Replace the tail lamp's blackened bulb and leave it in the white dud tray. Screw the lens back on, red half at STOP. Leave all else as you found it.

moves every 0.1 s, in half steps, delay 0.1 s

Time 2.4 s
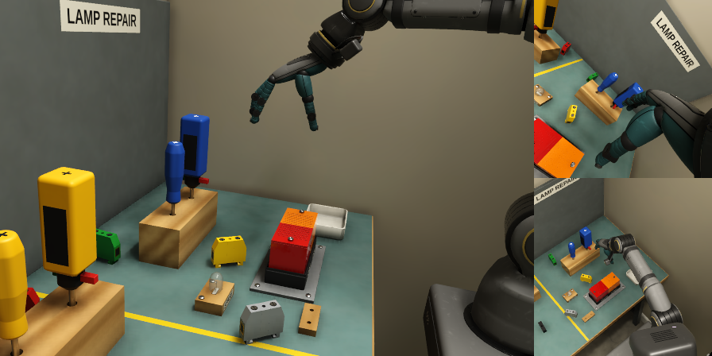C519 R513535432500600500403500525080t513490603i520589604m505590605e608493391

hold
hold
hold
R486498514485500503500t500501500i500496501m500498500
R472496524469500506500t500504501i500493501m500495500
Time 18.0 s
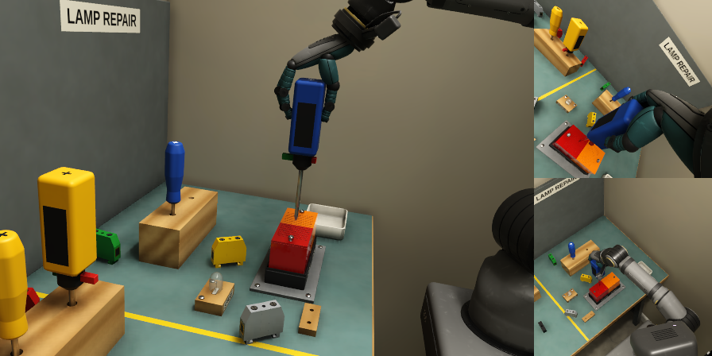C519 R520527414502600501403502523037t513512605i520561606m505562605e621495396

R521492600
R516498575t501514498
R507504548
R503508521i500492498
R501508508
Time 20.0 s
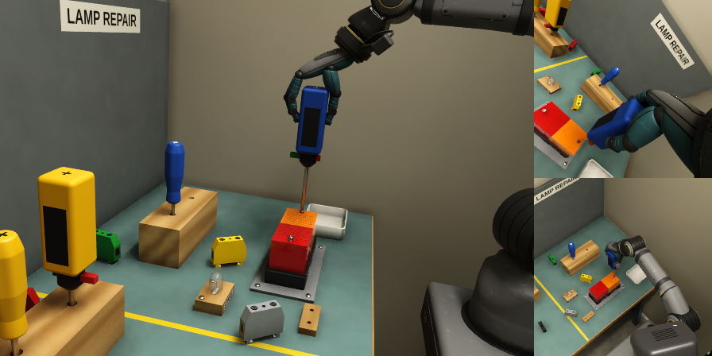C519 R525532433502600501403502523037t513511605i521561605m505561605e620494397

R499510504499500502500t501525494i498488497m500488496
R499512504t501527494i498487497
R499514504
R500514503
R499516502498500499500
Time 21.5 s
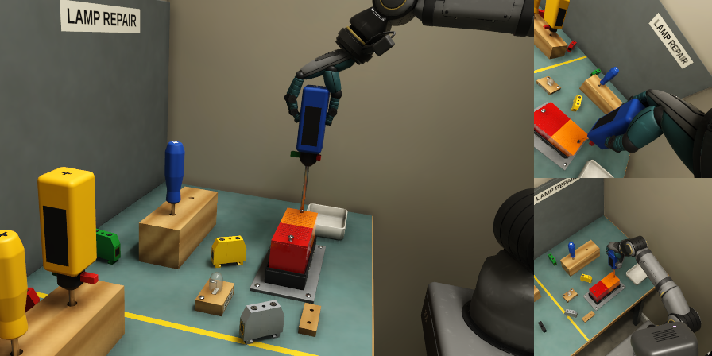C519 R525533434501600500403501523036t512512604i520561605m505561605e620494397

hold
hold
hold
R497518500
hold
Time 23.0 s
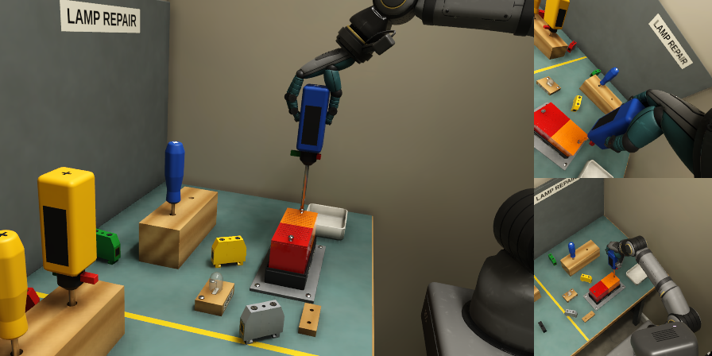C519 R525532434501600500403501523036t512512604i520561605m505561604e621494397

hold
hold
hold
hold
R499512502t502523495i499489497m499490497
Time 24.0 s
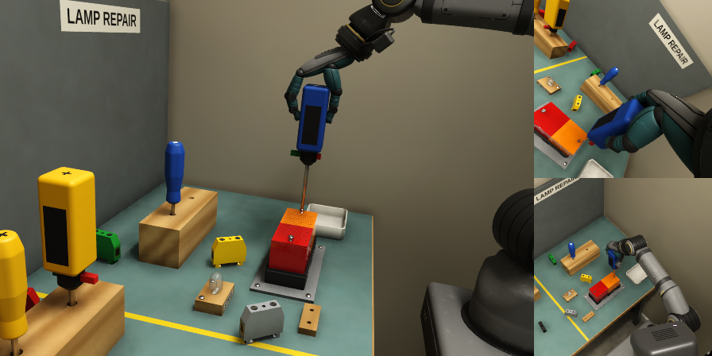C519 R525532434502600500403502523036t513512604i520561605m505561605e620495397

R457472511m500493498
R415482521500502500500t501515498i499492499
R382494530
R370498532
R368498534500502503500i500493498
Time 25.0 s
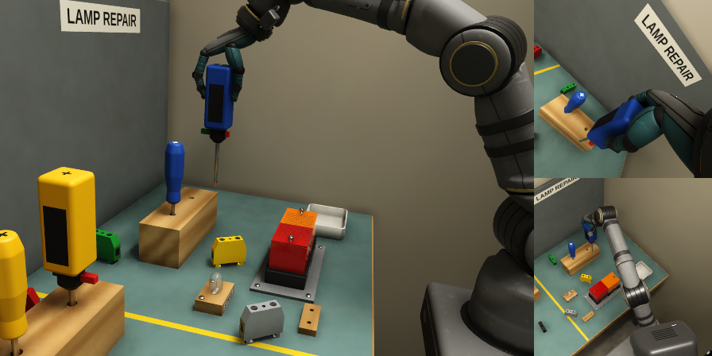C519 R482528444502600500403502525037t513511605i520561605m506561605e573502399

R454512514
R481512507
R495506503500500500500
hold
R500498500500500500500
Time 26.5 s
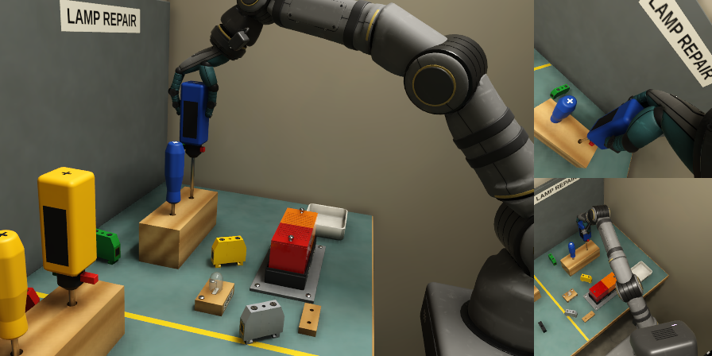C519 R474537447501600499403501525037t513511605i520561606m506561605e564509403

R502524501
hold
R500506500
hold
hold
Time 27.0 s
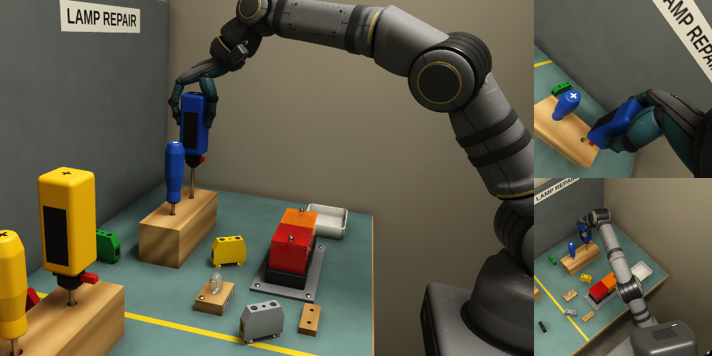C519 R474541447501600499403501526037t513511605i520561606m506561605e565508402

hold
R502512501
R502528501
R500540500e500498487
R500540500
R500534500
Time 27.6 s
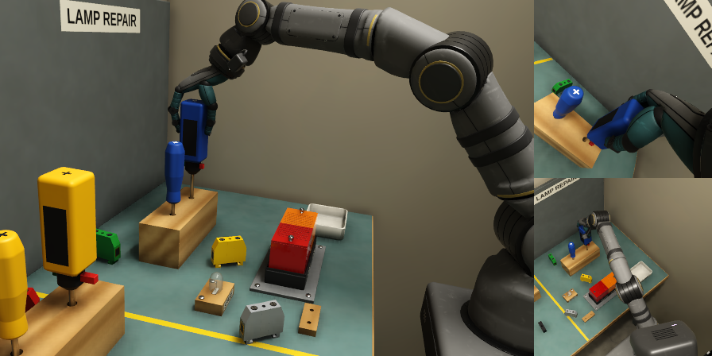C519 R474545447501600499403501525037t513511605i520561606m506561605e565507401

R502524501
R502514501
hold
hold
hold
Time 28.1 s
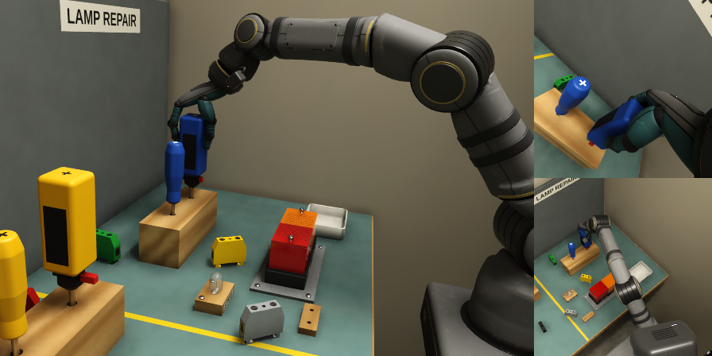C519 R474551447501600499403501526037t513511605i520561606m506561605e565507400

Rt501511499i499494499m500495499
Rt500504500i500498500m500498500
R500496500t500499500i500501500m500501500
R502488501t500499500i500501500
R503462500500498500500t500498500i500502500m500502500
R506432499502496501500t500498500i500502500m500502500
R518414497t500495500i500507500m500507500
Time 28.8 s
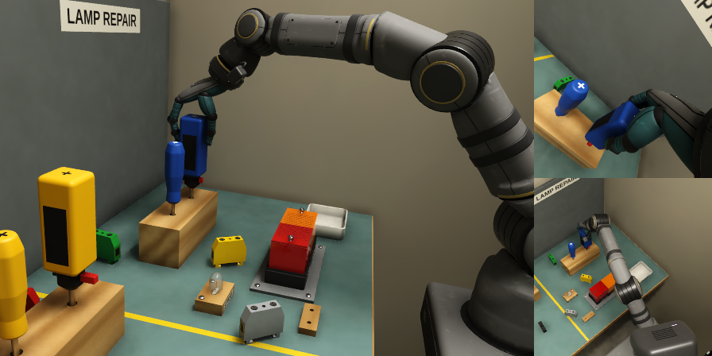C519 R474547447501600499403501525042t513509605i520563606m506564605e565507400

R535414492502496501500t500491500i500513500m500512500
R571440483t500487500i500516500m500516500
R599474475t500491500
R612516462t500497499
R609546453
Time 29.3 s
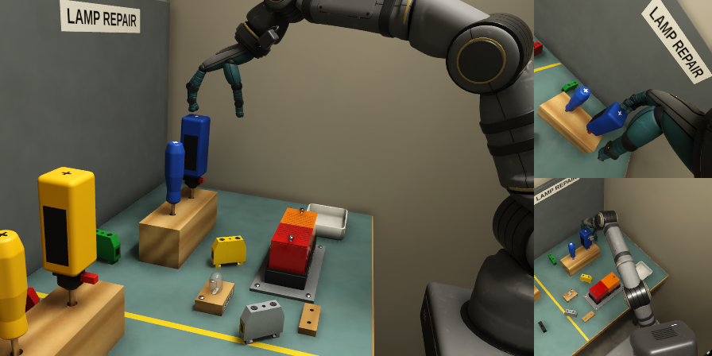C519 R487534443500600500403500523072t512496605i520581606m506581606e575501398

R598568444
R591578440
R585582438
R582582438
R582582438
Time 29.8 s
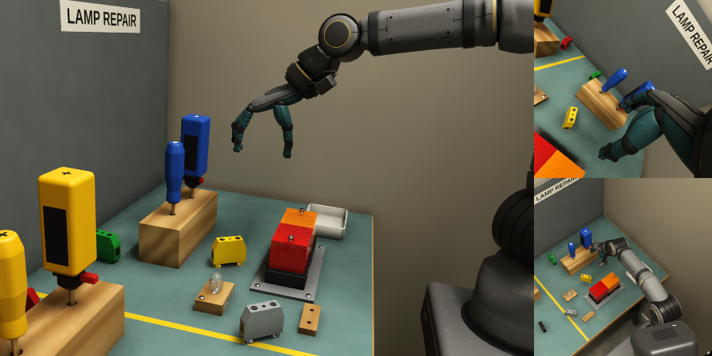C519 R508549431499600500403499523071t513497604i520581606m506582606e603493396

R578582443
R564586454
R544588469
R524586484
R511580493
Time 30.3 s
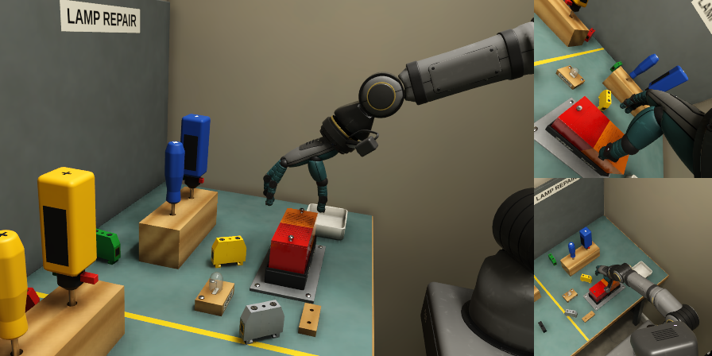C519 R522568420500600500403499523071t513497604i520581606m506582606e619494397

R503566500
R499550502
R499530502
R499514502
hold
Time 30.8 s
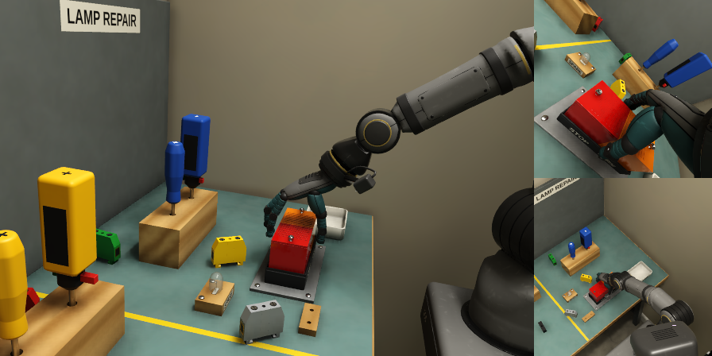C519 R522580419500600500403500523071t513497604i520581606m506582606e614493398

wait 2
Rt500507501i500497500m499496500
hold
Rm500495499
Rt500504500i500497500m500495500
Rm500495500
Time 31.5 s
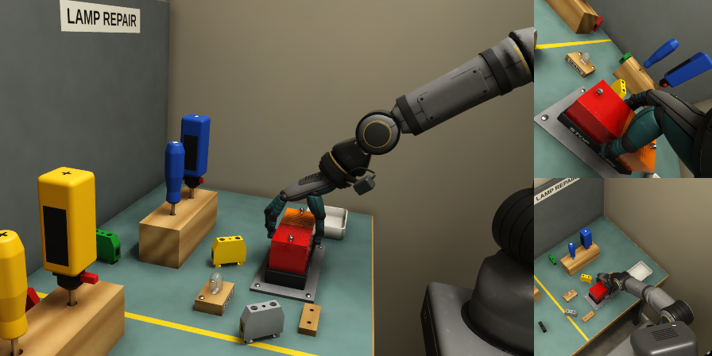C519 R522580419500600500403500523062t513503605i520578606m505578605e613493398

Rt500503499i500497499m500495500
Rt500503500i500497500m500495500
Rt500504500i500497500m500495500
Rt500499500i500495500m500501500
Rm500501500
Ri500501500
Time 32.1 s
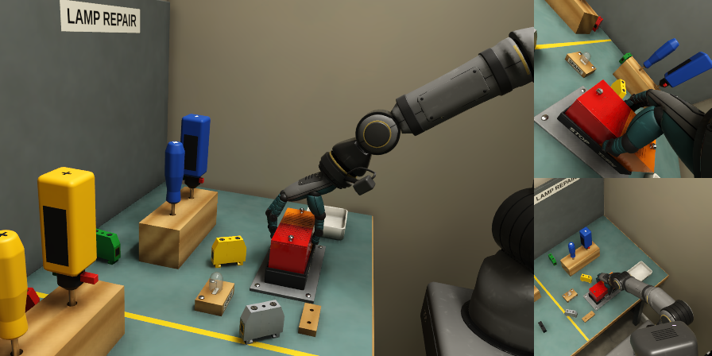C519 R522580419500600500403500523054t513506605i520573606m505572605e613493398

Rt500509500i499499500m500495500
Rt501518499i499495500m500492499
Rt501523497i499490499m500489498
R499496502t501520498m500489498
R499492502t501521497i499489499m500487498
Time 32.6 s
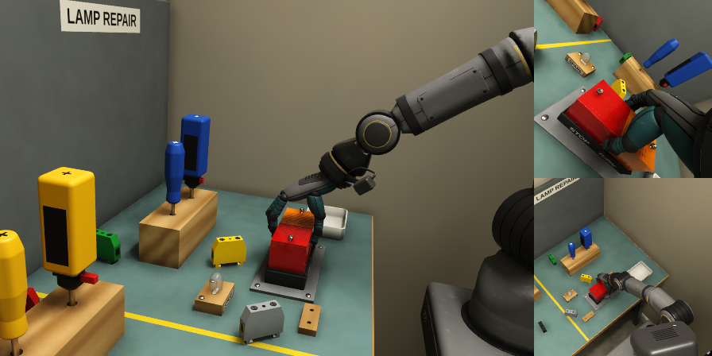C519 R522580419500600500403500523050t513508605i520572605m505572605e613493398

R499486502
R499484502
R499472502
R499454502
R497436503
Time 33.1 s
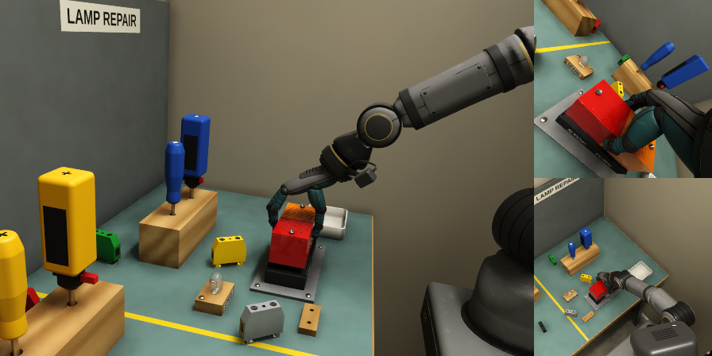C519 R522576420500600500403500523050t513508605i520571605m506571605e615493397

R495428509
R487438531
R473462561
R463486586
R457498596
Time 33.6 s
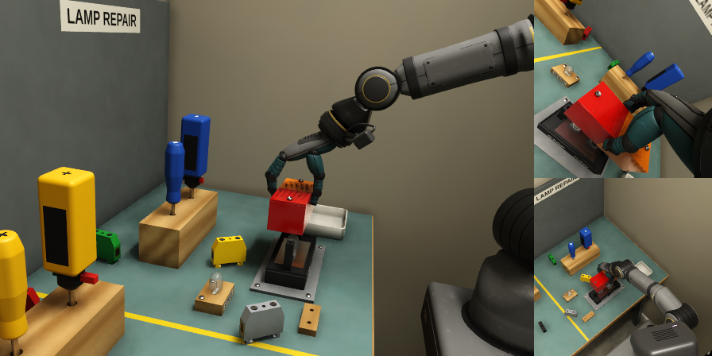C519 R520564426500600500403500523050t513508605i519571605m506571605e618494398

R458500601500500500500
R458500601
R458500601
R457500599
R460512592e380534491
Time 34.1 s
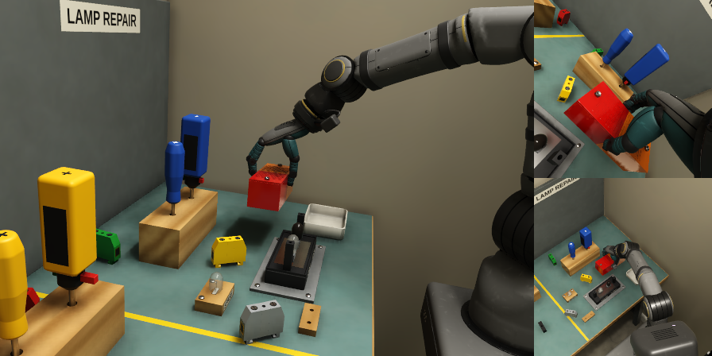C519 R511564447501600499403501523050t513508605i519571605m506571605e596493396

R466534578
R475556555
R486570530
R495576512
R499578504
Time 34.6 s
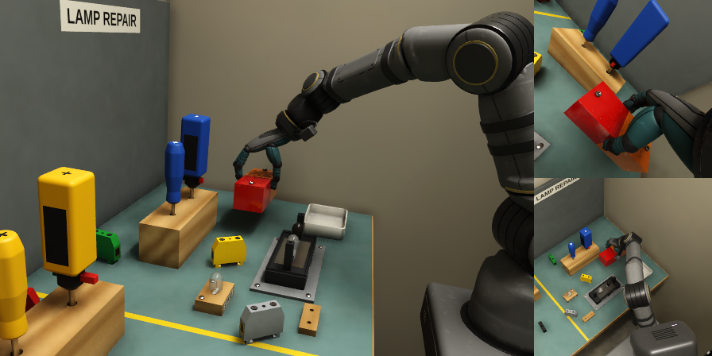C519 R505574461501600499403501523050t513508605i519571605m506571605e575501398

R500566500
R500540500
hold
hold
hold
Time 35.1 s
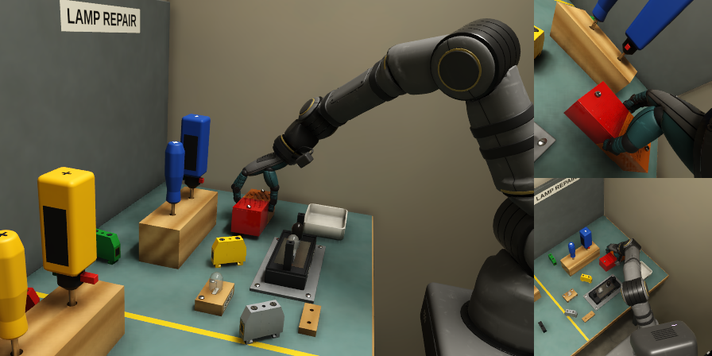C519 R505584461500600500403500523050t513508605i519571605m506571605e571503400

Ri501490500m499488498
hold
R500500500504500501500
R501502498511498499500
R503506497514498499500
R501508498
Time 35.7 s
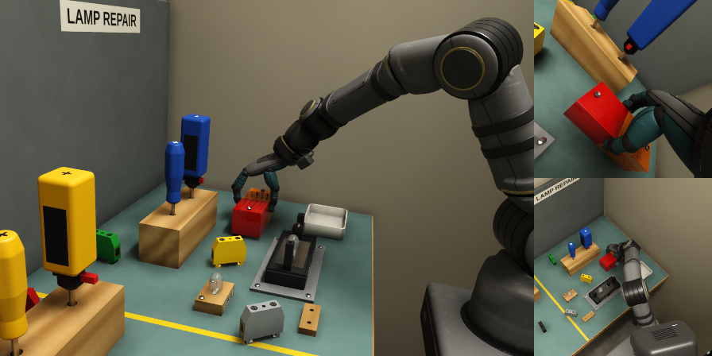C519 R506585461500600503403500522050t513508605i521571606m506571605e572503400

R500506500
hold
hold
R500500500
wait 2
Rt500511499i500495500m499494499
R500498500t501500500i500499500m500499500
Rt500499500i500501500m500501500
R500492500t500499500i500502500m500502500
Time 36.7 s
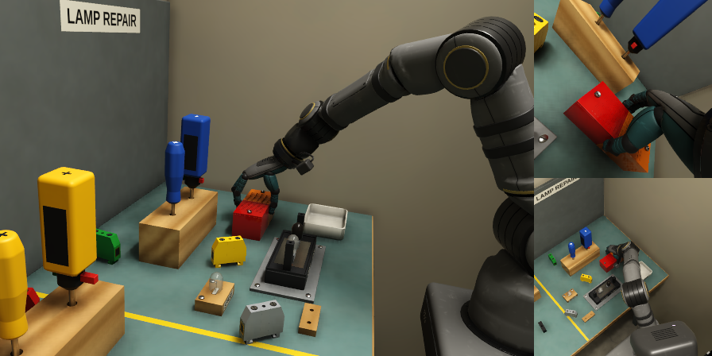C519 R506586461501600506402499522052t513507605i521571606m505571606e572502399

R499472502497500500500t500499500i500503500m500503500
R500448500493500502500t500498500i500503500m500503500
R505430491490502502500t500494500i500506500m500506500
R513428477489502501500
R524444452i499503500
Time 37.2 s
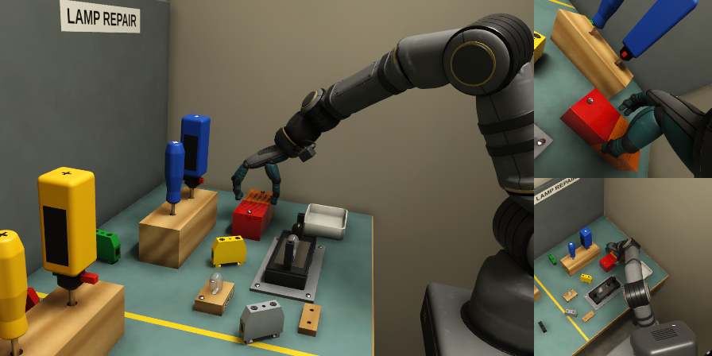C519 R506578460500600503403499522060t513503605i521576606m506576606e575501398

R536466431t500499500
R543484414
R547492409498500499500
R545496408
R544496409
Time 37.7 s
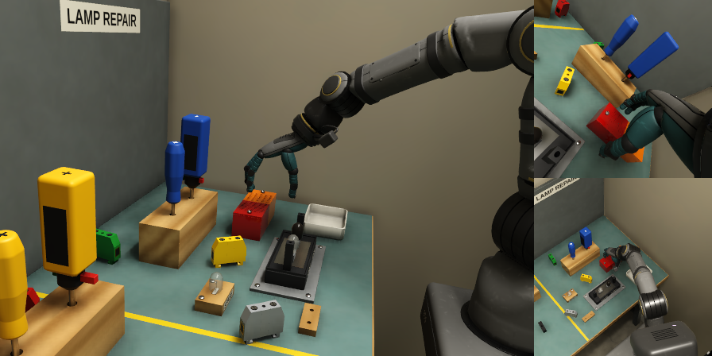C519 R513571445500600500403500523066t513500605i520579606m506579606e595494396

R542494408
R542492415
R528492440
hold
hold
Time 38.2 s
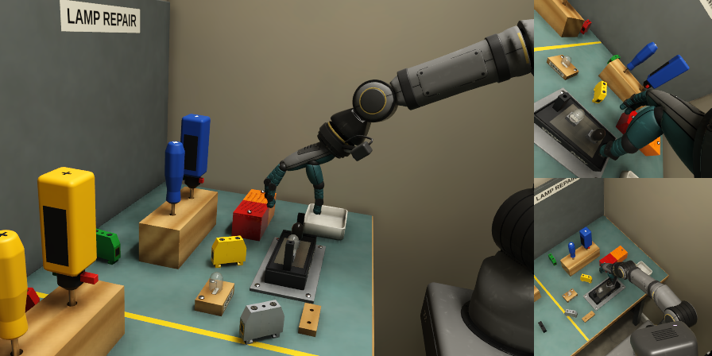C519 R522569426500600500403500523066t513500605i520579606m506579606e617494399

hold
R499500502500500500500
hold
hold
R503520503t500502500i500499500m500498500
R509540502t500505500i500497500m500495500
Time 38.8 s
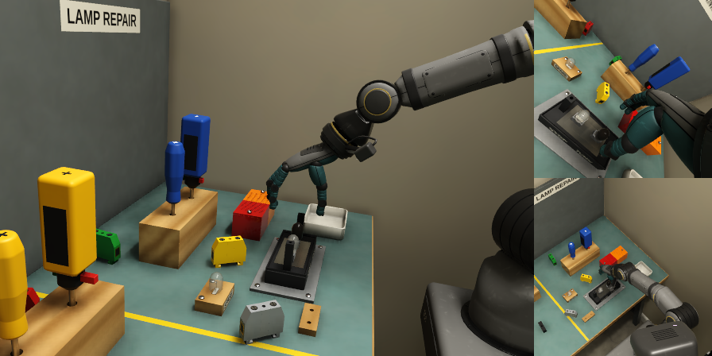C519 R522569425500600500403500523066t513500605i520579606m506579606e618494399

R509552502
R507550501t500504500i500496500m500495500
R504542501t500504500i500497500m500495500
R502534501t500504500i500496500m500495500
R499522502t500504500i500497500m500495500
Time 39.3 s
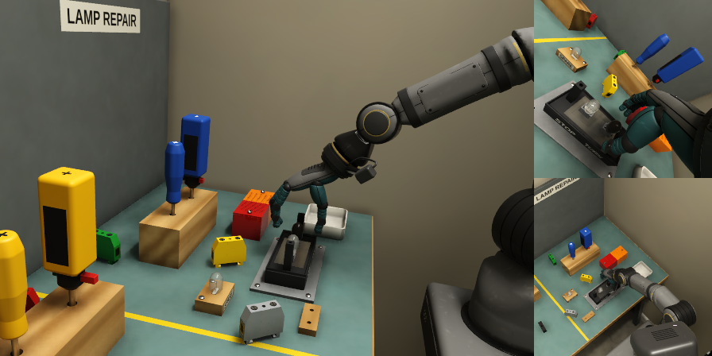C519 R524578426500600500403500523055t513505605i520574606m505572606e615494400

Rt500504500i500496500m500495500
Rt500504500i500496500m500495500
Rt500504500i500496500m500494500
Rt500504500i500496500m500494500
Rt500504500i500495500m500494500
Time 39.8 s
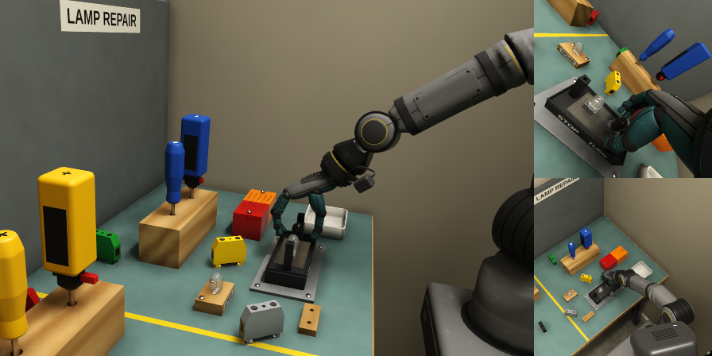C519 R524581426500600500403500523043t513511605i520569606m505565606e613494400

R500500500t500504500i500495500m500494500
Rt500504500i500495500m500494500
Rt500504500i500494500m500494500
Rt500504500i500494500m500494500
Rt500505500i500494500m500494500
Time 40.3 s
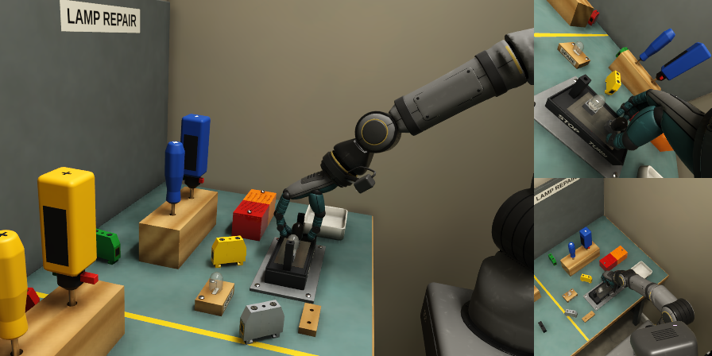C519 R524581425500600500403500523029t513516605i520561606m505555606e613494400

Rt500505500i500494500
Rt500505500i500494500m500499499
Rt499505500i500494500m500500499
Rt499505500i500493500
Rt500505499i500498499
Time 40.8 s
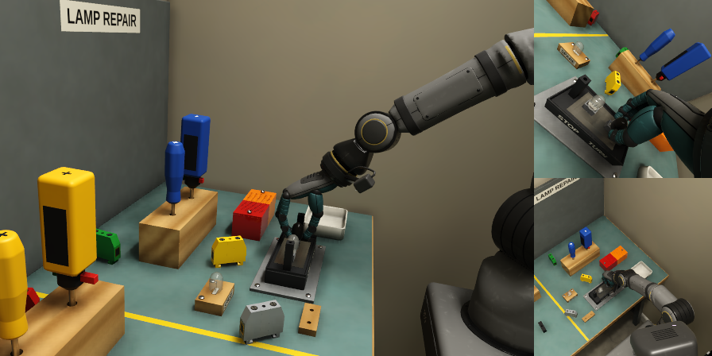C519 R524581425500600500403500523017t513523605i520553606m506553606e613494400

Rt500505498i499495498m500496498
Rt502516495i498490496m499491496
R499496502t503525489i497485494m499486493
R499492502t503528487i497484493m499485493
R500488503t503527488
R500484503
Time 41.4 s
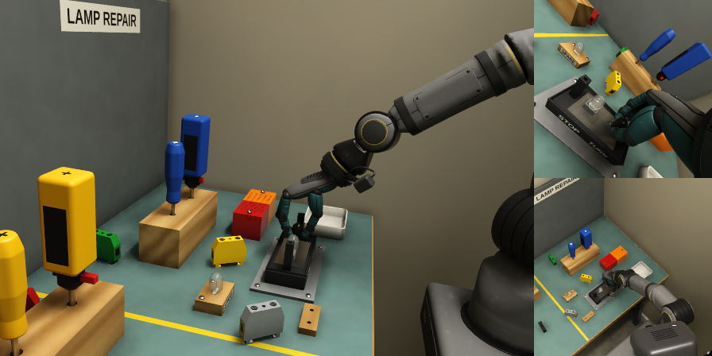C519 R524581425500600500403500523011t513527604i519551605m505551605e613494400

R500480503i498484493
R500480503
R499490502
hold
hold
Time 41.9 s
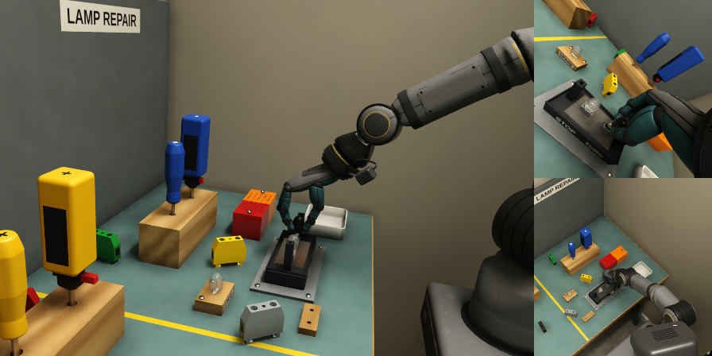C519 R524578426500600500403500523011t513527604i519551605m505551605e615494399

hold
R500496500t502525490i498486495m500488494
R500486500t501521492i499488496m500489495
R499466502t501519493i499489496m499491496
R499446504t501517494
R506436518500500497500t501516495i498491497m499492497
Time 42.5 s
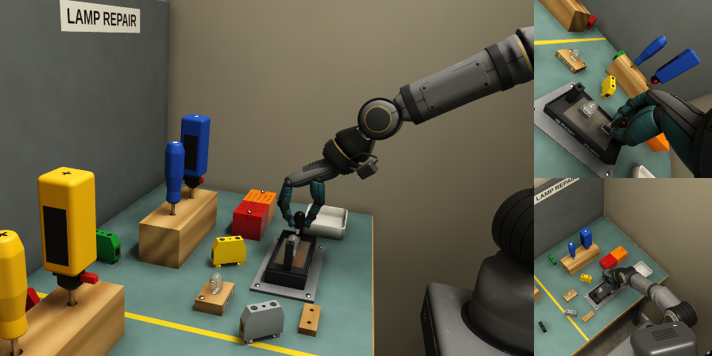C519 R524575426500600500403500523012t513526604i520550605m505551605e616494399

R516440537498500493500t501515495
R532460568497500487500t501515495i499492497e513504516
R543482593496500483500t501514495
R552496610495500481500t501514496m500493497
R553502614497500479500i498493498
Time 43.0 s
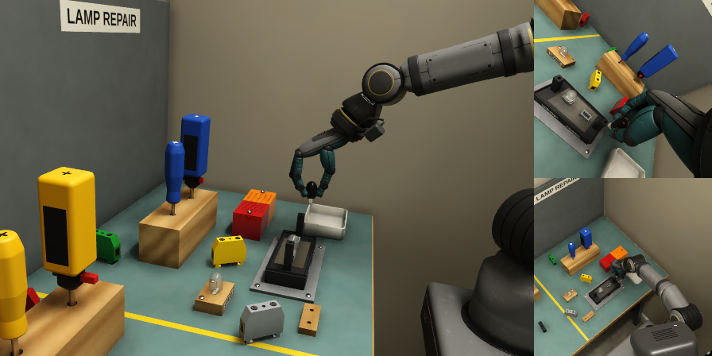C519 R530565437507600498403507523012t512526604i521550605m505551605e620495401

R555506616495500478500
R552512610495500478500t501514496
R539520587497500479500
R526526563500500482500t501513496
R516538544500500484500
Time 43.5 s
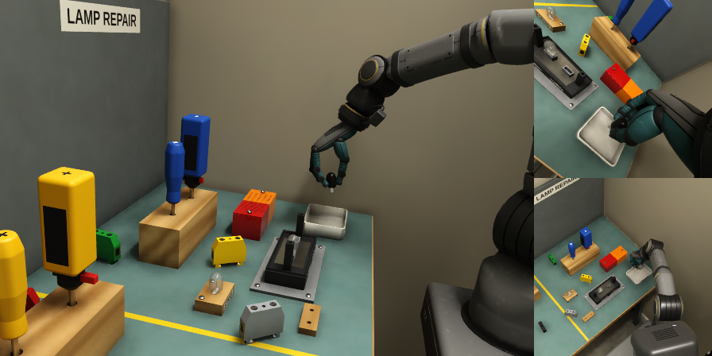C519 R542568459523597493405524522012t512525604i520550606m505551605e603493400

R508558528497500485500
R503568515497500485500
R499550504
R499524502499500494500
R500506500
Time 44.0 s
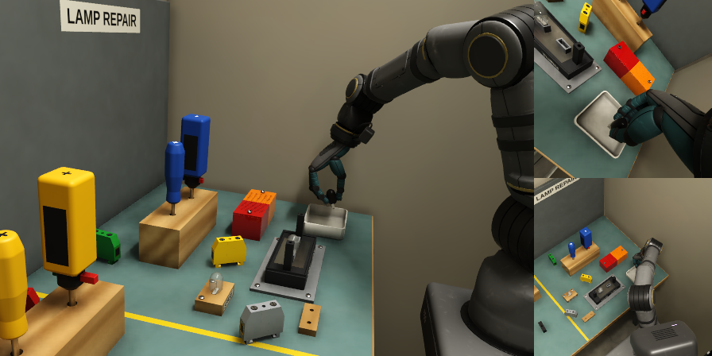C519 R544579464533594492408534522012t512525604i520550606m505551605e580498397

hold
hold
R500514500
R500530500
R500542500
R500542500
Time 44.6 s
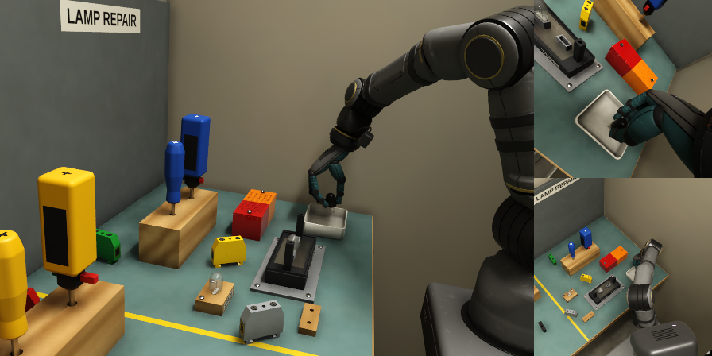C519 R544581464533594492408534522012t512525604i520550606m505551605e579499397

R501534498
R500526500
hold
hold
hold
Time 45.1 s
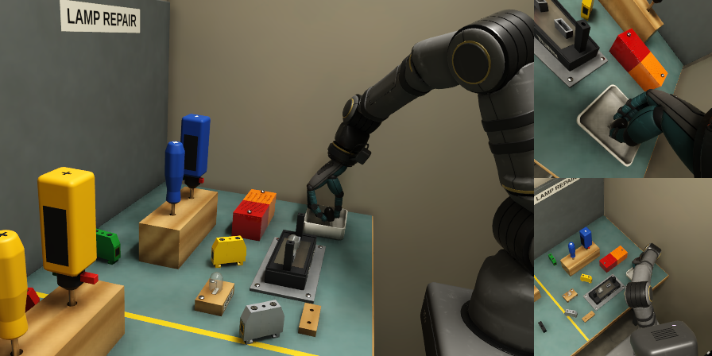C519 R544588464533594492408534521012t512525604i520550606m505551605e576500399

R500500500
hold
Rt501510497i499494498m500495498
Rt500503499i500498499m500498499
R499498502t500499500i500501500m500501500
R499496502t500499500i500502500
Rt500499500i500502500m500502500
